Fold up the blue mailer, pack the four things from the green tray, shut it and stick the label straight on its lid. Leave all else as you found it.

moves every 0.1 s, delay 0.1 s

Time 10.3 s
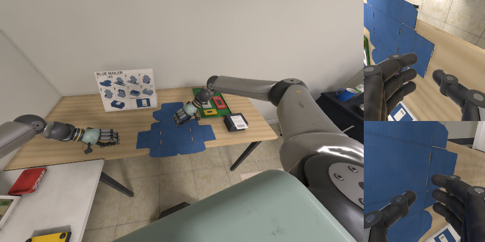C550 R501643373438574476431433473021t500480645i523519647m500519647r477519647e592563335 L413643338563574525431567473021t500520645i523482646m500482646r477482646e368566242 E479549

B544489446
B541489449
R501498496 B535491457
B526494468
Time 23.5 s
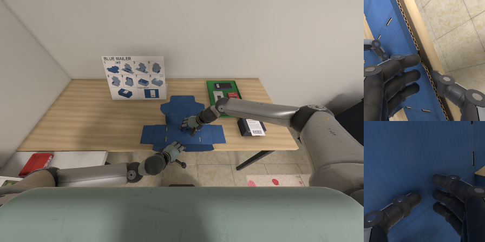C556 R511669352451586515418449525014t500487641i523519647m500519647r477519647e607581308 L500663314539574555458567439008t500513641i523485644m500488643r477488643e390612265 E500556

Rt500457506 L501484509t500511504i500494503m500491504r500491504
L501485511t500510504
L500491510t500504502i500498501
L499497506
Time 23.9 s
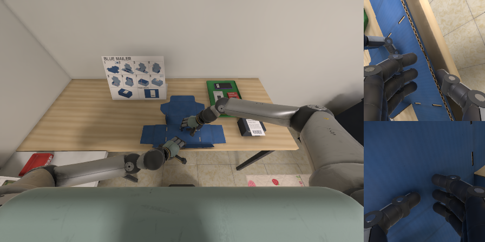C556 R511669352451586516418448525015t500486641i523519647m500519647r477519647e607581308 L500657318539574555458567439026t500526646i523480647m500483646r477483646e389611267 E500556

Rt500457506 Lt500496499i500501499
Lt500494498
Lt500493498
L500498507499500501500t500492498
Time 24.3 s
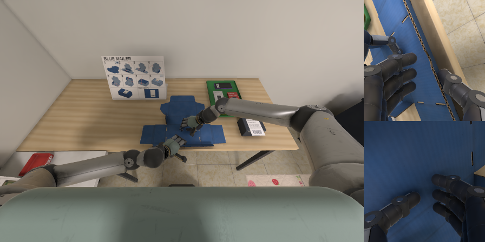C556 R511669352451586516418448525015t500485641i523519647m500519647r477519647e607581308 L500656319539574555458567439029t500528647i523481647m500482647r477482647e390611267 E500556

L500494515498500501500t500492498
R504520498 L499493521496500500500t500491497e513504515
L497496526494500500500t500490497e516499526
L495499531492499501500t500489497e518498529
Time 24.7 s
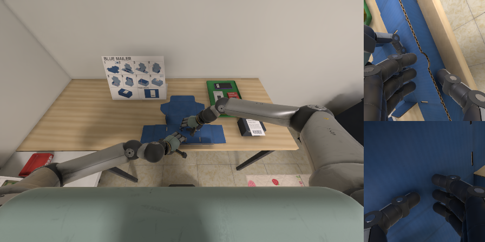C556 R511669352451586516418448525016t500485641i523519647m500519647r477519647e607581308 L500654322539575553457566438027t500526646i523481646m500481647r477481647e393612270 E500556

L493505531494499501500t500489497
L494511530
L495517523504500500500t500493498
L496520516510500500500
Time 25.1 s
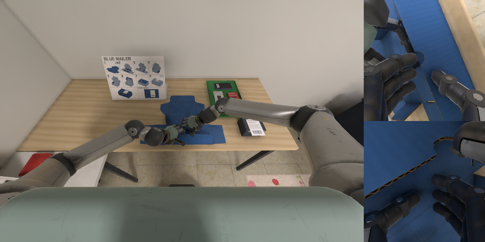C556 R511669352451586516418448525016t500485641i523519647m500519647r477519647e607581308 L498656335539579547458561433019t500518644i523481646m500481647r477481647e397611278 E500556

L495522510511500501500t500499500e489505476
L495523511509499501500t500503502
L495520512506499501500t500508504
L496513511t500514507
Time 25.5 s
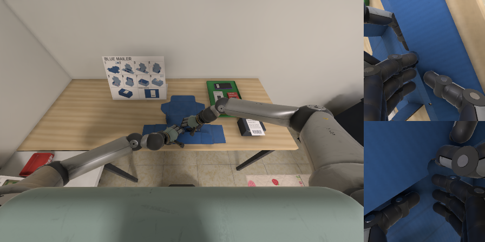C556 R511669353451586517418448525016t500485641i523519647m500519647r477519647e607581309 L498661338539573556457568440009t500508639i523481646m500481647r477481647e394613271 E500556

L497494509499499500500t500519510
L497472507496499500500t500523511e501494515
L498457503496499501500t500522509e503487529
Rt500458506 L498452499497500501500t500516505e506477542
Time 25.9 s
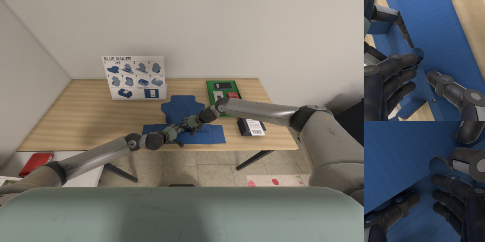C556 R511669352451586516418448525016t500485641i523519647m500519647r477519647e607581308 L497656338539572557458569441018t500516644i523481646m500481647r477481647e392611271 E500556

L498467499498500501500t500508502e505479535
L498489500t500497498
Lt500492497
Lt500491497
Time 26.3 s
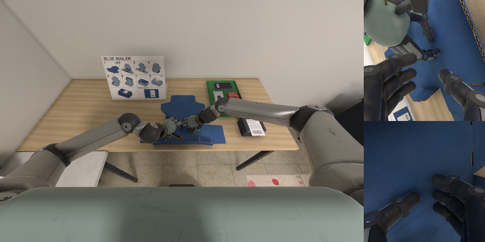C556 R511669352451586516418448525016t500485641i523519647m500519647r477519647e607581307 L496642337539574555457567440031t500530648i523481646m500481647r477481647e394604283 E500556

hold
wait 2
L500501501
hold
Rt500459506 L500501500
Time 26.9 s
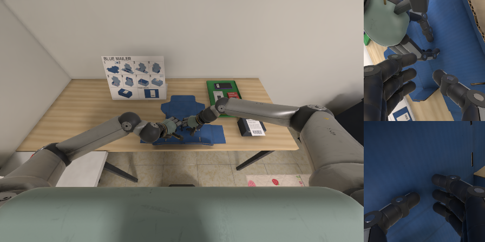C556 R511669352451586516418448525016t500485641i523519647m500519647r477519647e607581307 L496642337538574555457567439022t500521645i523481646m500481647r477481647e394604283 E500556

hold
hold
L493500492500510499500t500502500i500497500m500497500r500497500
L485500483500519498500t500506500i500494500m500493500r500493500
L480498479501523497500t500509500i500491500m500490500r500490500
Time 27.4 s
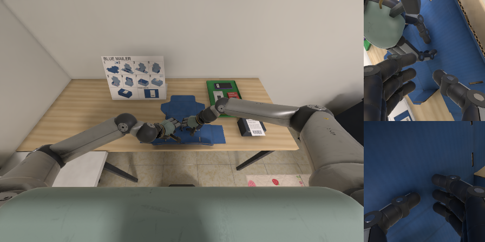C556 R511669352451586516418448525015t500486640i523519647m500519647r477519647e607581307 L495643336542574552454567442023t500521645i523481646m500481647r477481647e391603281 E500556

L481497479501524496500t500511500i500489500m500489500r500489500
Rt500459507 L482497480501524497500t500512500i500488500m500488500r500488500
L483498481501524497500t500513500i500488500m500488500r500488500
L483499481501524497500t500510500i500491500m500491500r500491500
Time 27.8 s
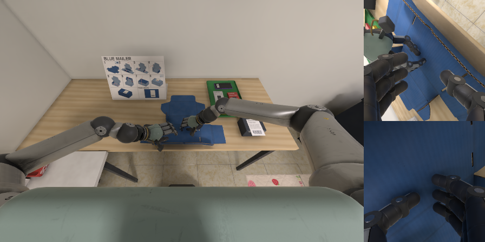C556 R511669352451586516418449525016t500485640i523519647m500519647r477519647e607581308 L487641325562571533438570465048t500533645i523468646m500467647r477467647e376592269 E500556

L483499481500523497500
Rt500460507 L484499482500523497500i500497500
L485502484500522497500
L488509488500518498500
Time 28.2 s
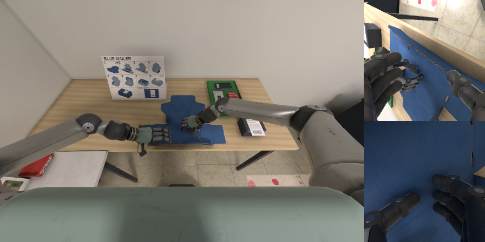C556 R511669352451586516418449525016t500485640i523519647m500519647r477519647e607581308 L480641316573568511433573489062t500541645i523461646m500461647r477461647e369583264 E500556

L491517493500513499500
L496524499
L499527504500502500500
Rt500461507 L501529506
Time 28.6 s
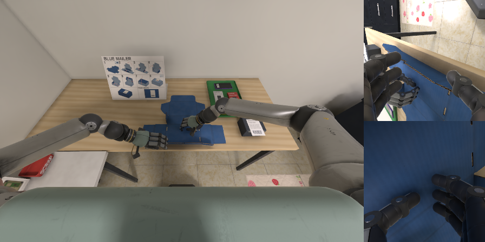C556 R511669352451586516418449525016t500485640i523519647m500519647r477519647e607581307 L476649313575567499433575500063t500541645i523460646m500461647r477461647e369584264 E500556

L500527507
L495517512
L490505518
L492499522
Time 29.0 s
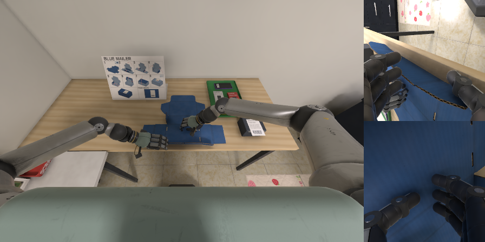C556 R511669352451586516418449525016t500485640i523519647m500519647r477519647e607581307 L475658318575567499433575501063t500541645i523460646m500461647r477461647e372589266 E500556

L496499524
L502497525t500501500
Rt500462508 L507495524
L512494522
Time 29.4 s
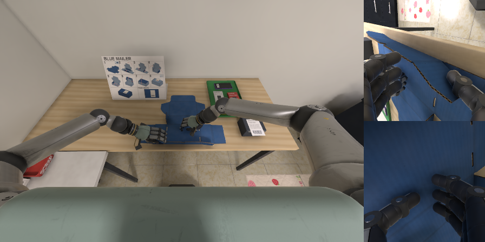C556 R511669352451586516418449525016t500485640i523519647m500519647r477519647e607581308 L473657326575567499433575501063t500541645i523460646m500461647r477461647e375590271 E500556

L516494519
L520495514
L524496509e512504515
L525498503t500499499
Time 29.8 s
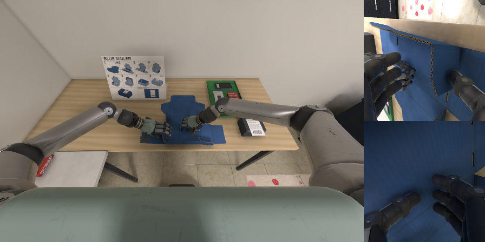C556 R511669352451586516418449525015t500486640i523519647m500519647r477519647e607581307 L481655335575567499433575500065t500543645i523460646m500461647r477461647e381593278 E500556

L525500498
L524501493
L521503490t500498500
L516504489
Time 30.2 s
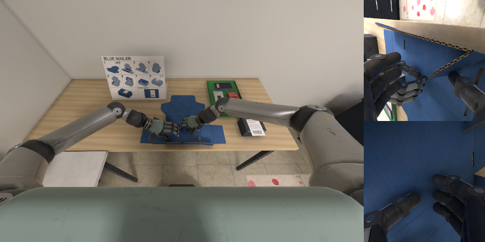C556 R511669352451586516418449525015t500486640i523519647m500519647r477519647e607581307 L491655333574567499433574500064t500542644i523460646m500461647r477461647e385595282 E500556

L512504489
L508504490
Rt500460507 L505503493
L502502497
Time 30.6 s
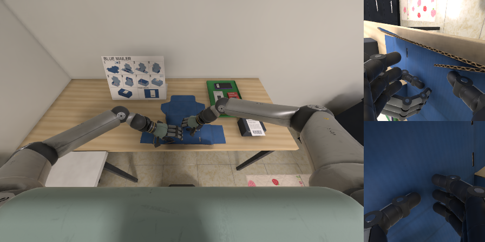C556 R511669352451586516418449525015t500486640i523519647m500519647r477519647e607581307 L496656329574567499433574501063t500541645i523460646m500461647r477461647e387598281 E500556

L500499500
L496491503
L492481506
L490468503
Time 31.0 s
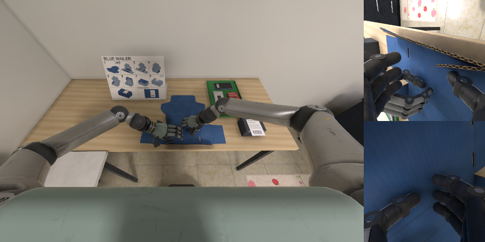C556 R511669352451586516418449525015t500486640i523519647m500519647r477519647e607581307 L495654329575567499433575500063t500541645i523460646m500461647r477461647e386597281 E500556

L490460498
L494473497t500500501
hold
L501500501t500501500
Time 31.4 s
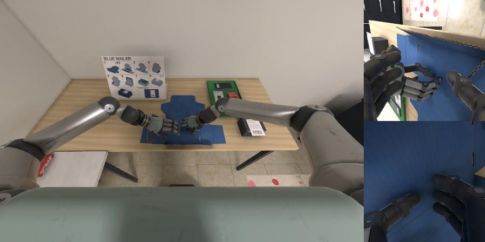C556 R511669352451586516418449525015t500486640i523519647m500519647r477519647e607581307 L491641329574567500433574501063t500541645i523460646m500461647r477461647e382591281 E500556

hold
hold
Rt500459507 L500500500
hold
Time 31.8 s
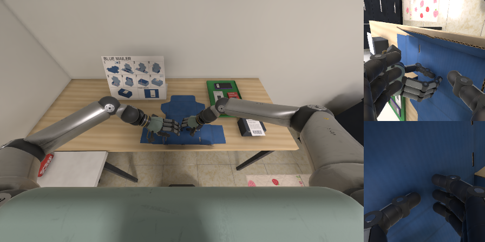C556 R511669352451586516418449525015t500486640i523519647m500519647r477519647e607581307 L492641328575567499433575500064t500542645i523460646m500461647r477461647e382591281 E500556

hold
hold
L486490504500500501500t500497500i500503500m500503500r500503500
L471481508500500503500t500493500i500507500m500507500r500507500
L462489513500500503500t500490500i500510500m500510500r500510500
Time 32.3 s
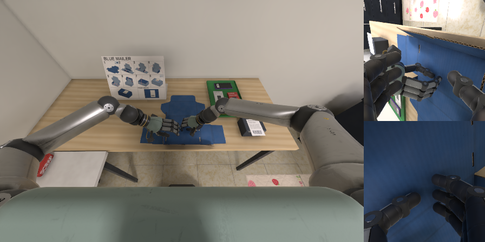C556 R511669352451586516418449525015t500486640i523519647m500519647r477519647e607581307 L491641328574567499433574500064t500542645i523460646m500461647r477461647e380590281 E500556

L459503516500500502500t500488500i500511500m500511500r500511500
L458508518500500502500t500488500i500512500m500512500r500512500
L458509518500500503500t500488500i500512500m500512500r500512500
L458512517t500497500i500501500m500502500r500502500
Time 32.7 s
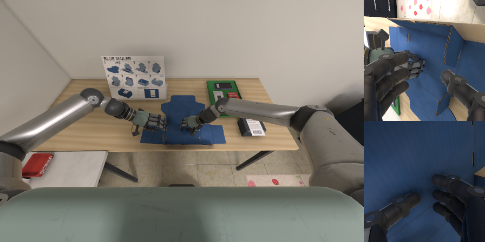C556 R511669352451586516418449525015t500486640i523519647m500519647r477519647e607581307 L474638334572570500430572501044t500532645i523470647m500471647r477471647e375583278 E500556

L458516515499500503500t500487496i500506498m500507498r500507498
L460521513t500498500i500502500m500503500r500503500
L464524510500500503500t500498500i500501500m500501500r500501500
Rt500458507 L472527507t500492498i500504499m500505499r500505499
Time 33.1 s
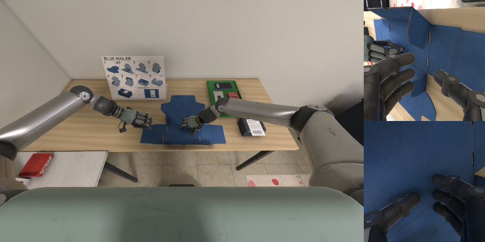C556 R511669352451586516418449525015t500486640i523519647m500519647r477519647e608581307 L453645342569572499428569500023t500521643i523479646m500480646r477480646e373580276 E500556

L481526505500500502500t500501501i500500501m500501500r500501500
L491523502t500499500i500501500m500502500r500502500
L498520501t500492498i500505499m500505499r500505499
L501518501t500501501i500501500m500499500r500499500
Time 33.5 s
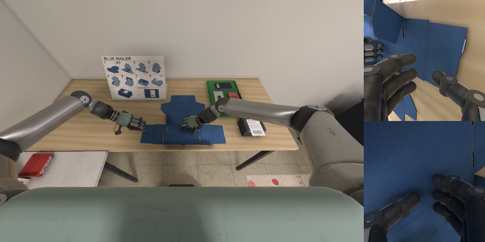C556 R511669352451586516418449525015t500486640i523519647m500519647r477519647e608581307 L444655344567574499426567501019t500519644i523480646m500482646r477482646e374582277 E500556

L501517500
L501511500
Lm500498501r500498501
hold
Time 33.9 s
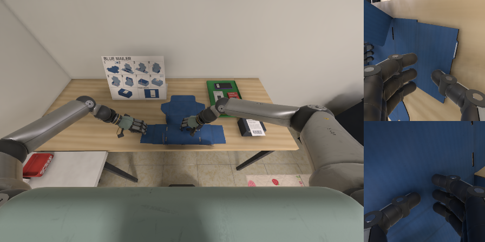C556 R511669352451586516418449525015t500486641i523519647m500519647r477519647e608581307 L444663343567574499426567501020t500519645i523481646m500482646r477482646e376585277 E500556

hold
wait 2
L501499501
hold
hold
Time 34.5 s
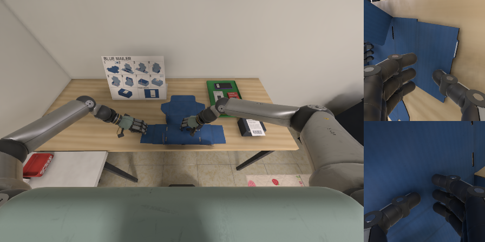C556 R511669352451586516418449525015t500486641i523519647m500519647r477519647e608581307 L444663344567574499426567500022t500520645i523481646m500481647r477481647e376585277 E500556

hold
L496505500
L487514500
Rt500457507 L487516500500499500500
L496511500
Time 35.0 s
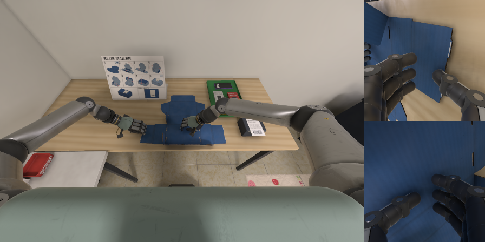C556 R511669352451586516418449525015t500486641i523519647m500519647r477519647e607581307 L441665344567574499426567500022t500520645i523481646m500481647r477481647e376585277 E500556

L503503500
L506500500
L507500500t500503501
Rt500457506 L507502500t500503501
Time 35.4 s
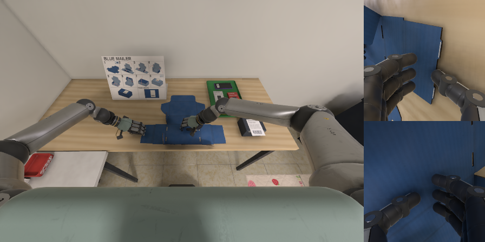C556 R511669352451586516418449525015t500486641i523519647m500519647r477519647e608581307 L441667344567574500426567500020t500519644i523481646m500481647r477481647e376586277 E500556

L507502500t500503501
L508502500
hold
Lt500503502
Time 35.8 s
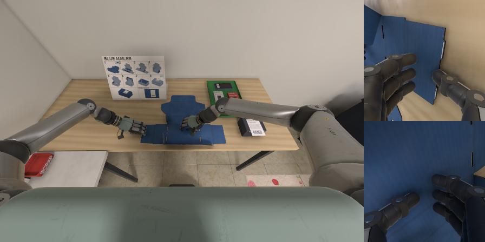C556 R511669352451586516418449525016t500485641i523519647m500519647r477519647e608581308 L442667344566575500425566500022t500520644i523481646m500481647r477481647e376586277 E500556

Rt500459506
hold
hold
Rt500460507 L509500500500501499500
L512496500
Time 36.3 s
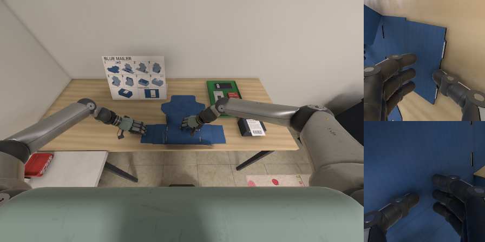C556 R511669352451586516418449525016t500485641i523519647m500519647r477519647e608581308 L442667344566575500425566500023t500521645i523481646m500481647r477481647e376586277 E500556

L512493500
L511491500500501499500t500498500
Rt500460507 L512488500500501502500t500494499
L515486500500501506500t500490498
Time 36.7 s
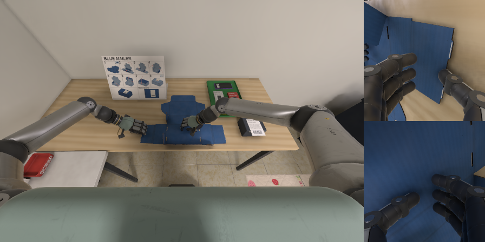C556 R511669352451586516418449525016t500485641i523519647m500519647r477519647e608581307 L444664344565576500424565500032t500530647i523481646m500481647r477481647e376585277 E500556

Rt500461507 L518485500500501511500t500487498
L522486500500501515500t500484497
L524488500500501516500t500482496
L526490500500501516500t500480495e516495527
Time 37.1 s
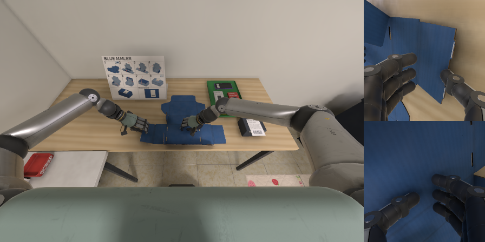C556 R512669352451586516418449525016t500485641i523519647m500519647r477519647e608581307 L447658344550586500414550500033t500532647i523481646m500481647r477481647e378582281 E500556

L527492500500501515500t500478495e519491531
Rt500462507 L528494500500501514500t500477494e522490532
L530497500500501511500t500477494e525490531
L526500500500501507500t500479494e520490524
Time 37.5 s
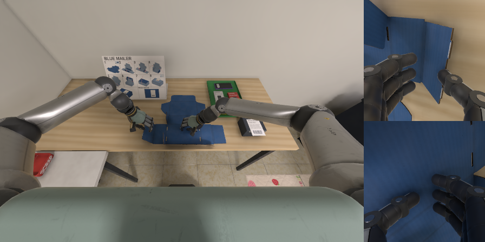C556 R512669352451586516418449525016t500485641i523519647m500519647r477519647e608581308 L454653344526597500403526500028t500526646i523481646m500481647r477481647e385578295 E500556

L506498500500501497500t500485495e495486501
L481494501499500486500t500495499e468482475
Rt500461508 L463502500499500481500t500507503e461489461
L458517499500500480500t500513505e467500458
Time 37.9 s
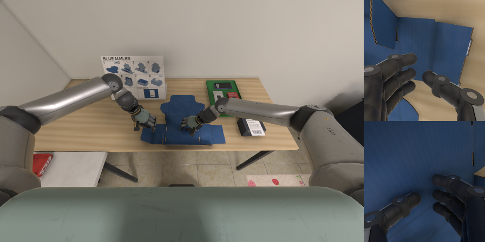C556 R510669351451586516418448525015t500486640i523519647m500519647r477519647e606581307 L455650343527596499404527500008t500506640i523481646m500481647r477481647e382571295 E500556

L467531500500500480500t500514505
L481536501500500481500t500510503
L502530501500500481500
L520518501500499483500
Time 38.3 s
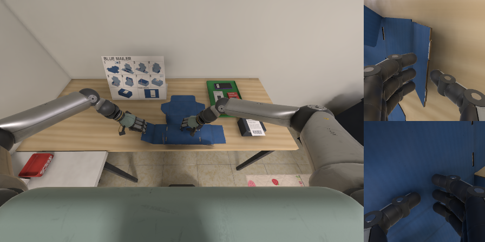C556 R511669352451586516418449525015t500486641i523519647m500519647r477519647e608581307 L443662343554584499416554501020t500518645i523481646m500481647r477481647e374574282 E500556

Rt500461507 L531509500500499490500t500501500
L534502500
L530494500500500505500
Rt500460507 L523487500500500512500
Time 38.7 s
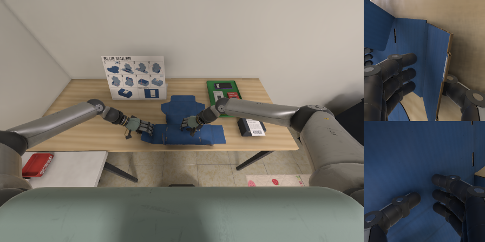C556 R511669352451586516418449525015t500486641i523519647m500519647r477519647e608581307 L452666343567574499426567500022t500520645i523481646m500481647r477481647e377581282 E500556

L522478501501500515500
L523473500501501516500
L529472500500501516500
L534475501500500516500t500495499
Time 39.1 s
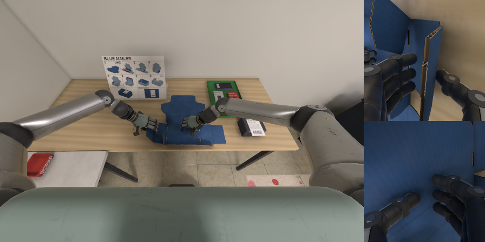C556 R512669352451586516418449525015t500486641i523519647m500519647r477519647e608581307 L463658343550586500414550501026t500524646i523481646m500481647r477481647e381578289 E500556

L537480501500500516500e536486541
L536487501500500514500t500495499e539480541
L522493501500500508500t500496499e526486525
L508497501500500503500e510494509
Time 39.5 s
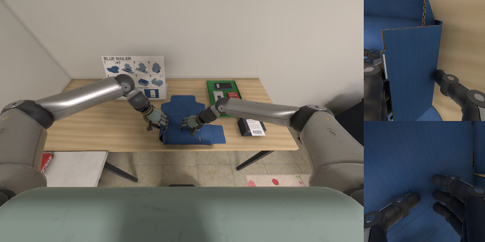C556 R511669352451586516418449525015t500486641i523519647m500519647r477519647e607581307 L475649343532595500405532501023t500522645i523481646m500481647r477481647e394571305 E500556

hold
hold
hold
R503517496t500458507i500502500m500502500r500502500 L478486501500500496500e477483487
